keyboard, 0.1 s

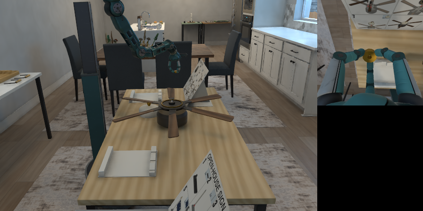R 127 537 2106, 10 99 3, -51 8 -86, 28, tips 0 -23 152, 18 11 151, -20 12 151. Base. Camera 723, -1 37 93, 100 3 0

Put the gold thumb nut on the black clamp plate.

> d1 r4 s28 q1 l3 x15
